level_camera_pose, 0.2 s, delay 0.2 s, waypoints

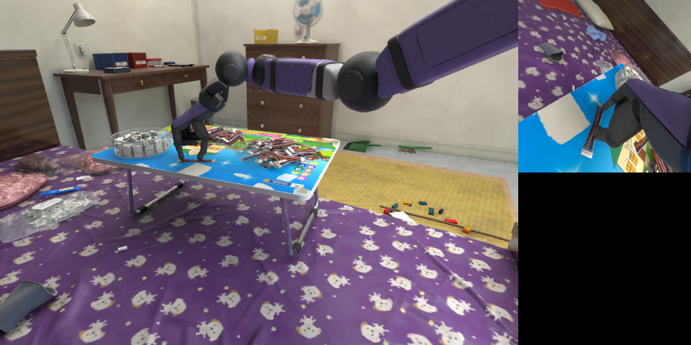R -175 258 711, 0 100 0, -99 0 12, 15, tips 14 24 122, 15 72 123, 6 36 87, -9 31 78, -18 32 71. Base. Camera 494, 0 40 92, 100 1 0
R456564428500600500401500512015t500500500i500500500m500500500r500500500l500500500 B500500500

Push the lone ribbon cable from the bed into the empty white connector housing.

R457565426500600500407501538017t502499501
